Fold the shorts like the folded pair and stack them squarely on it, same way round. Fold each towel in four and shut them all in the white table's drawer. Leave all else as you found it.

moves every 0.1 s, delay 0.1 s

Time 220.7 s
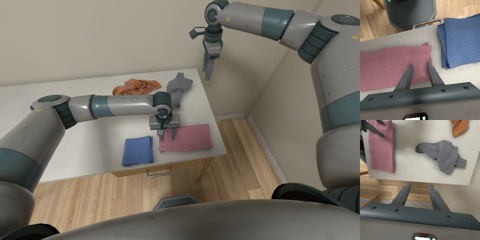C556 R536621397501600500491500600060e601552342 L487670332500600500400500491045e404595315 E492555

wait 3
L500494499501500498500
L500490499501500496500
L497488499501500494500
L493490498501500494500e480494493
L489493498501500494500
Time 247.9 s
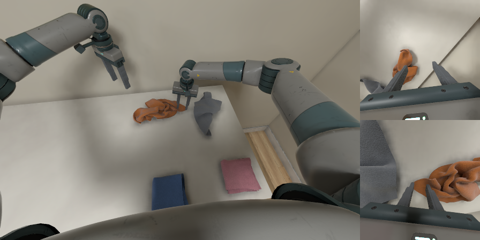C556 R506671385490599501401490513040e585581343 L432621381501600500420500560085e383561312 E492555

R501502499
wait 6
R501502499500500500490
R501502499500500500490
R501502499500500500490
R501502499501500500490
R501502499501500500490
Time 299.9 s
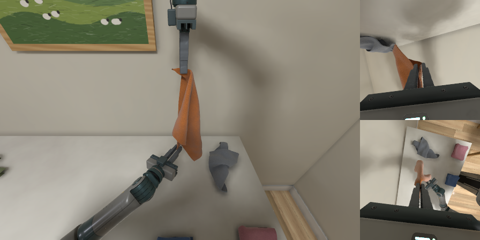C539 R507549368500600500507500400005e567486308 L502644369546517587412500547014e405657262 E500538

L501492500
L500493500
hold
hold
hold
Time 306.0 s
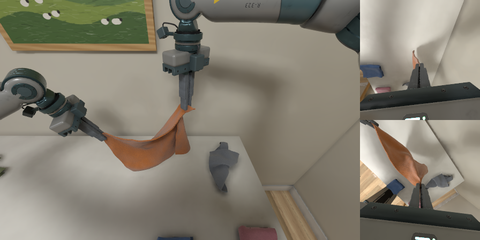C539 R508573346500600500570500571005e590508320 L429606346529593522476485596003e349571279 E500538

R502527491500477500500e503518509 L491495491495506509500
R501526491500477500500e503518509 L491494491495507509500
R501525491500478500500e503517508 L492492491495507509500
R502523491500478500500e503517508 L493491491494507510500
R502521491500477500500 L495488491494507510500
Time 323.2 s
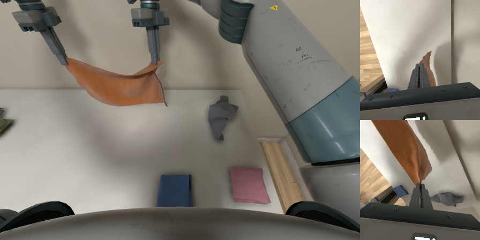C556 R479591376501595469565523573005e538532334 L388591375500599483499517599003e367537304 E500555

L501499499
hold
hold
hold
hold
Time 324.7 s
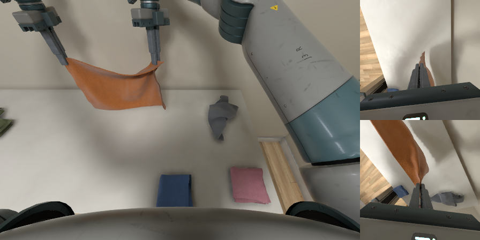C556 R479591376500595469566523572005e538532334 L388591375500599483499517599003e367537304 E500555

hold
hold
hold
hold
hold
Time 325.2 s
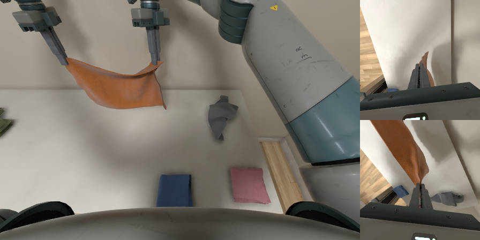C556 R479591376501595469566523572005e538532334 L388592375500599483499517599003e367537304 E500555

hold
hold
hold
hold
hold
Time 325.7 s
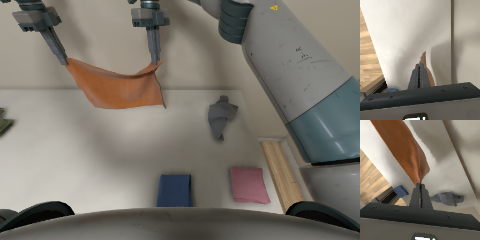C556 R479591376501595469566523572005e538532334 L388592375500599483499517599003e367537304 E500555

hold
hold
hold
hold
hold
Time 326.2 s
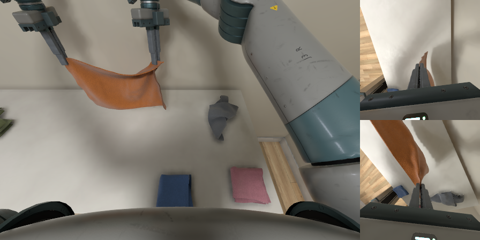C556 R479591376501595469566523572005e538532334 L388592375500599483499517599003e367537304 E500555

hold
hold
hold
R503514495 L500513496
R503528491 L498526493
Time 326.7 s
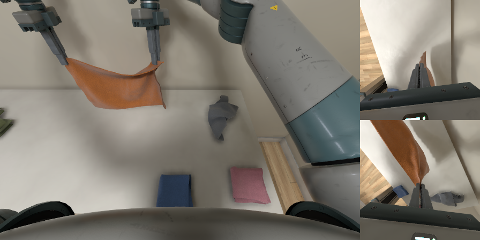C556 R479592376501595469566523572005e538533334 L388592375500599483499517599003e367537304 E500555

R504537487 L496536488
R502536482 L495535484
R500529476 L492530476
R497525468 L491525469
R495522463 L490521463
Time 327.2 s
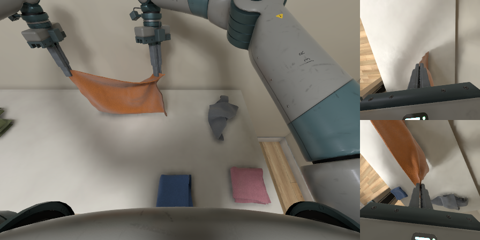C556 R479605370501595469566523572005e547538337 L385605370500599483499517599003e360544297 E500555

R494522461e513505503 L491521462e480509472
R495523462 L494522462
R496524464 L496523464
R498524465 L498524465
R498525466 L498525465
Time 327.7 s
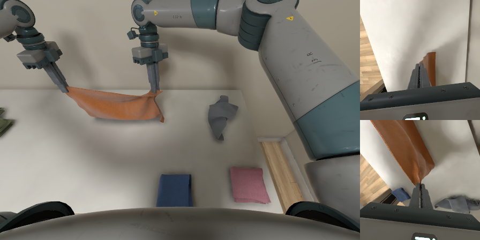C556 R477615356501595469566523572005e553539339 L382615355500599484499516599003e352549285 E500555

R499526465 L499526465
R500525467 L500525467
R501518476 L501518476
hold
hold
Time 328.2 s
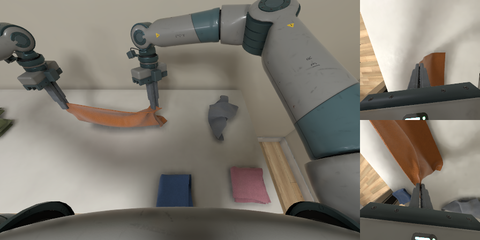C556 R477625344501595469566523572005e556543340 L381625343500599483499517599003e347553276 E500555

hold
hold
hold
hold
hold
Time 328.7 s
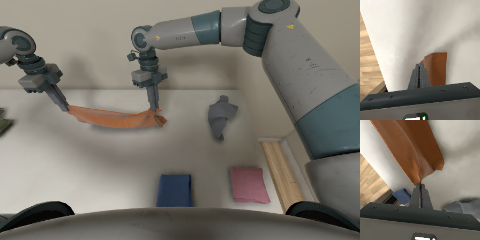C556 R477625343500595469566523572005e556543340 L381625343500599483499517599003e347553276 E500555

R501498497 L500498498
hold
hold
hold
R501499499
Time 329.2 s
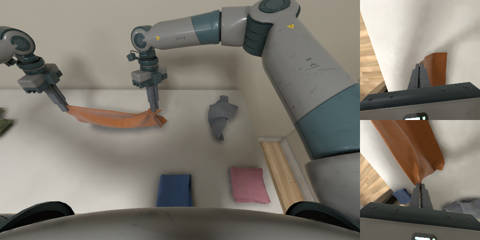C556 R476625343501595469566523572005e556543340 L381625343500599483499517599003e347553276 E500555

hold
hold
hold
hold
hold
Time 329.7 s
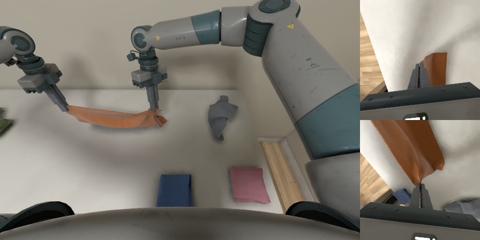C556 R476625343501595469566523572005e556543340 L381625343500599483499517599003e347553276 E500555

hold
R501501486502501500500 L502500485
R501503473504501500500 L502502472
R501506463505501500500 L502506461
R501508460506501500500 L501508458
R501511461506501500500 L501511460
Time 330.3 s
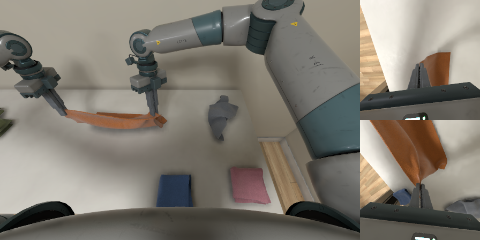C556 R476627335500596473566520572005e558540339 L381626334500599484499516599003e343554267 E500555

R502514463506502500500 L501514463
R501518465505502500500 L501517466
R501521467505502500500e491498499 L501521466
R501525468506501500500 L501525467499500500500
R501526470506501500500 L501526470
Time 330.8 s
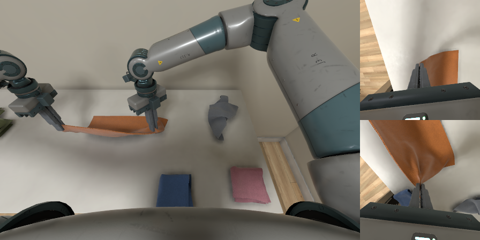C556 R476634321500598481568514572005e556539339 L381633320500599483499517599003e340556256 E500555

R501519478 L501519479
hold
hold
R502500499 L502499499
hold
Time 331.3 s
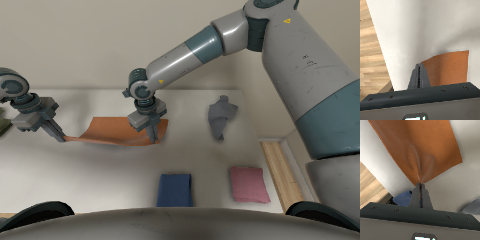C556 R477640314500599485568511573005e554539339 L382640314500599483499517599003e340557253 E500555

R501499499501500500500
hold
hold
L501499499
hold
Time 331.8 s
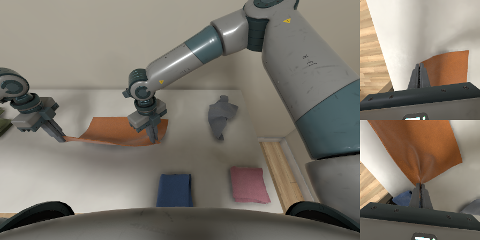C556 R477640314500599486568511573005e554539339 L382640314500599483499517599003e340557253 E500555

hold
R501500500 L501500499
hold
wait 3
R501507492502501500500 L500507492505501500500
R501515485503501500500 L499515485511501500500
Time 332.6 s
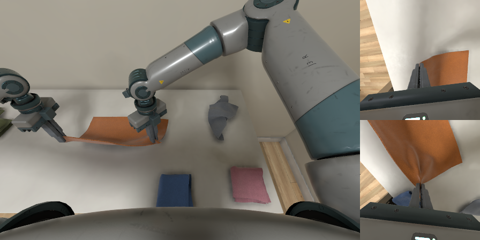C556 R477640314500599486568510573005e553539339 L382640314500599484499516599003e339557252 E500555

R501523480504501499500 L498522478516501500500
R501525479505501499500 L498524477518501500500
R501526481505502499500 L499524479518501499500
R502527483505502500500 L499526482518501499500
R502528485504502500500 L499526485518501499500
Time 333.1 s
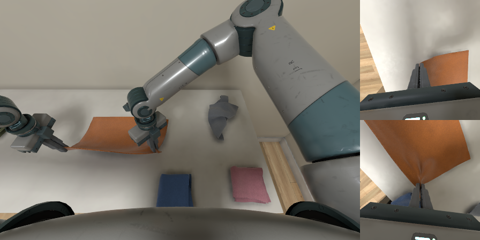C556 R477651307500600492569505572005e547544339 L381651306500600507501493600003e338557233 E500555

R501528486504501500500 L499527486518501500500
R500529486504501500500 L498528487519501500500
R501529488505502500500e481517498 L498529488519501500500e503501467
R500530489505502500500e482520497 L497530489518501500500e503502470
R501529491505502500500e487526498 L498528491517502499500e504504480
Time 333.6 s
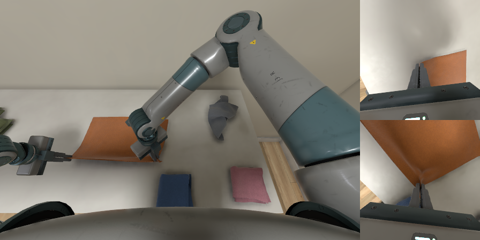C556 R477663302500600498571502571005e540551338 L379663301500595532502468595003e339556218 E500555

R501521493e493524499 L500520493512502499500e502500491
R501511496 L501510496507501500500e501500496
hold
hold
L500499499
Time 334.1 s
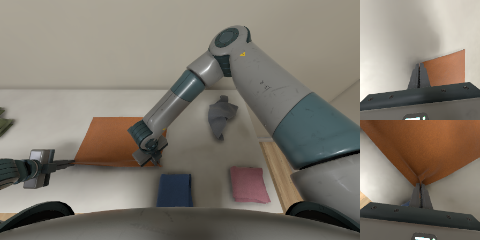C556 R476669301500600500571500570005e539557338 L379669300501591542503458591003e339557216 E500555

L500499499
R501500499500500500540 L500498498500500500537
R501501500 L501496496
R501502500 L501495495
R501502500 L502495494
L501496494
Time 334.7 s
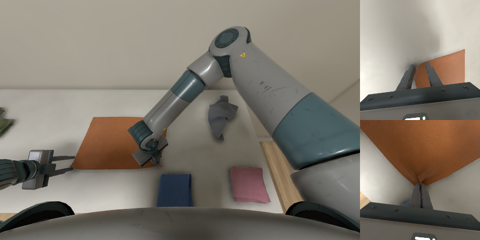C556 R476669301500600500571500570035e539558338 L379668299501591542503458591040e339556214 E500555

L501497494
R501500499
hold
hold
hold
R501484499500500500495 L502482493
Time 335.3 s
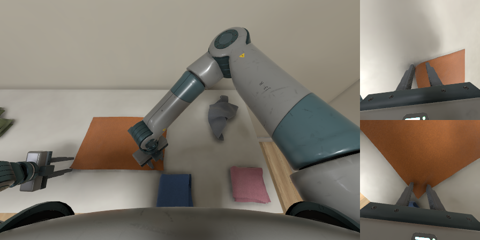C556 R477670301500600500571500570045e539558338 L379667297501591542503458591040e340556212 E500555

R501469499 L502466489
R501459501500498500500 L502456491499500500500
R502459503500495500500 L502457500498500500500e505488484
R503464514500491500500 L501463518495500500500e498495509
R503468526500488500500 L501468535493500500500e493505531
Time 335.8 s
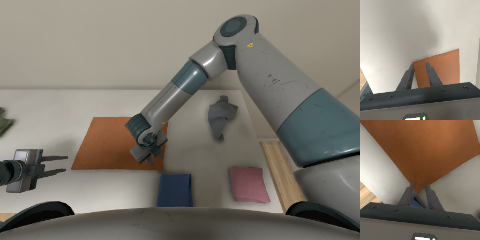C556 R477658302500600500569500572040e542548339 L379654296501591541503459591040e341551205 E500555

R504474537500486500500 L501475547492500500500
R505480543500485500500 L502482551491500501500
R505487543500485500500e517489501 L502489550491500501500
R506493540500485500500 L503495547491500501500
R506498538500485500500 L503499545492500500500
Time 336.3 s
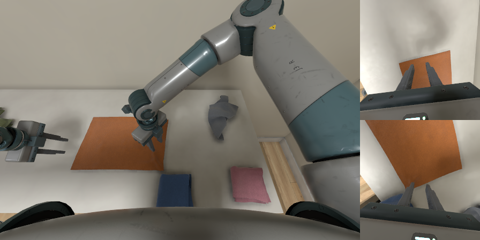C556 R478649317500600500554500584040e550541339 L379646314501596529503471596040e338555227 E500555

R506501538500485500500 L503501545492500500500
R506503540500485500500 L504504546492500501500
R506505540501485500500 L505507546491500501500
R506508540501485500500 L505510546491500501500
R507511541501485500500 L505513546492500501500e515510564
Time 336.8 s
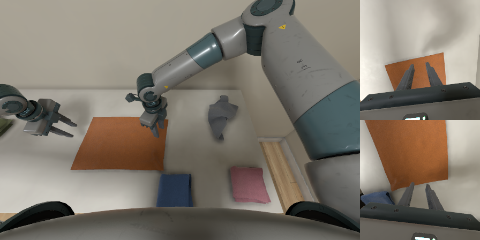C556 R480650333500600500534500594040e556544340 L380648333501599517503483599040e340560253 E500555

R507515542500485500500 L505518546492500501500
R507519542500485500500 L506522547492500501500
R507525542500485500500 L506528548492500501500
R507527541501485500500 L507530545492500501500
R506521529 L505523532
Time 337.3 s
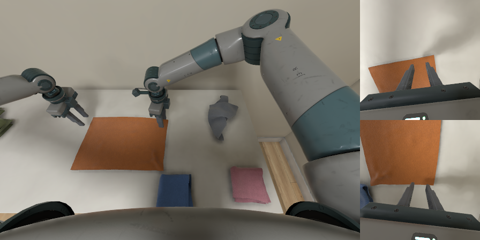C556 R482658351501600499514501599040e557553340 L382657353500600504503496600040e348566278 E500555

R504511515501494500500 L503512517
L501503504500500500500
hold
hold
hold
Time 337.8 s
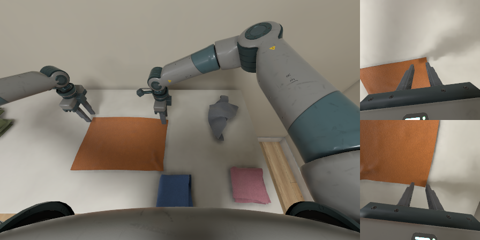C556 R483662356501600500506500600040e557556340 L383662359500600500503500600040e351568284 E500555

R500508500500501501500 L501506501500499501500
R499516499 L501514501500498501500
R499522498500502501500 L500521501500497501500
R499521498 L500522500500497500500
R499515498 L499515500e505506507
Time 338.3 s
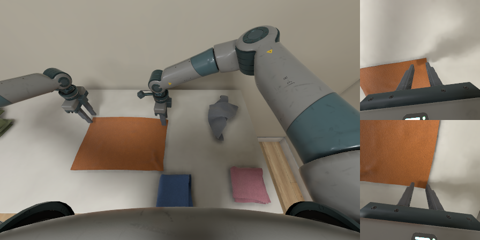C556 R483667356500600500508500600040e556560340 L383667359500600500501500600040e352571285 E500555

Le503501505
R501502499e495502500
hold
hold
hold
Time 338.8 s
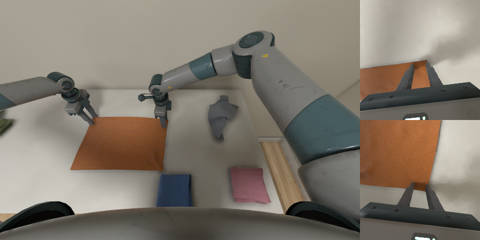C556 R482669356500600500508500600040e555560340 L382669360500600500500500600040e353570286 E500555

L501499499
hold
R501500499 L501500499
R501501499 L501501499
R501502499 L501502499
R501503499 L501503499
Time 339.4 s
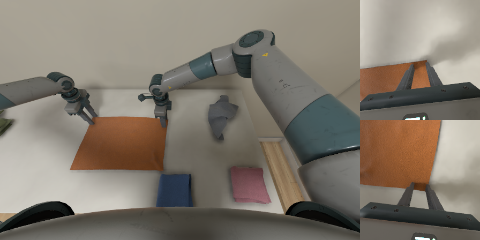C556 R482670356500600500508500600040e555560340 L382670360500600500500500600040e353570286 E500555

R501503499 L501503499
R501503499 L501503499
R501502499 L501503499
L501503499
hold
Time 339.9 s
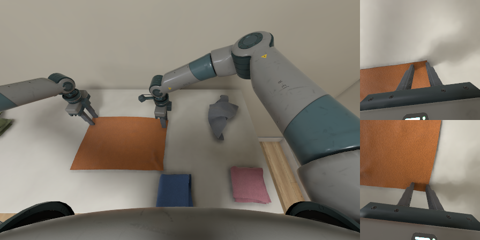C556 R482671356500600500508500600040e555561340 L382671360500600500500500600040e353571286 E500555

hold
R500501499501500500490 L501502499500499500490
R500502499501500500490 L501502499500499500490
R501502499500500500490 L501502499500500500490
R501501499500500500490 L501502499500500500490
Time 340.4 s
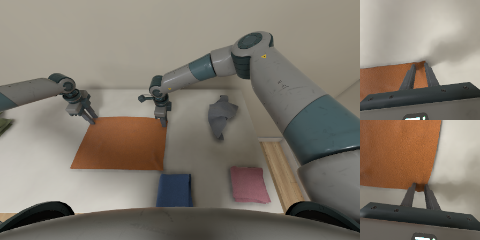C556 R482671356500600501508499600022e555561340 L382671360500600500499500600021e353571287 E500555

R501501499500500500490 L501502499500500500490
R501501499500500500490 L501501499500500500490
R501502499500500500494 L501501499500500500494
R501502500500500500495 L500502499500500500495
R501501500 L500502499
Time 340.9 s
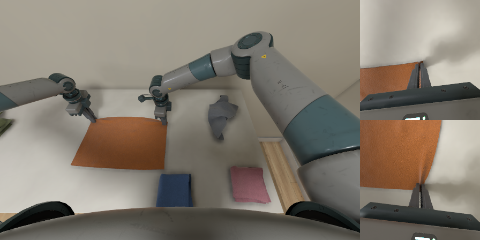C556 R482671356500600500508500600005e555561340 L382671360500600500499500600005e353571287 E500555

hold
hold
R501502499500500500490 L500501499500500501490
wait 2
L501502499500500500500
hold
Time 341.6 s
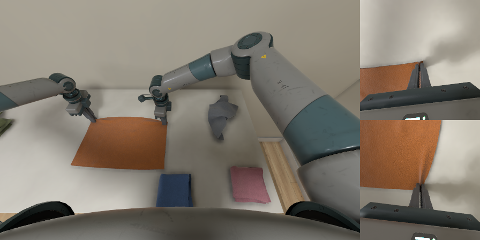C556 R482671356500600500508500600004e555561340 L382671360500600500499500600004e353571287 E500555

R501501499
hold
hold
R501502499
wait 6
R501492493 L500492492
R501483486 L500483485
R501475479 L500476479
R501472476 L501472476
R501473474501500500500 L501472475501500500500
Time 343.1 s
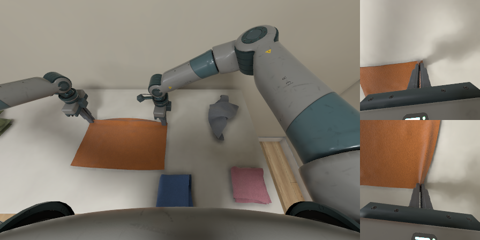C556 R482665351499600501508499600004e557556340 L382665355500600500499500600004e350568281 E500555

R501474475 L501474475
R500475474502500500500 L500474475502501500500e488486476
R500475474502499500500 L500474474502501500500
R500475472502499499500 L500474472503501500500
R500476470503499499500 L501476470
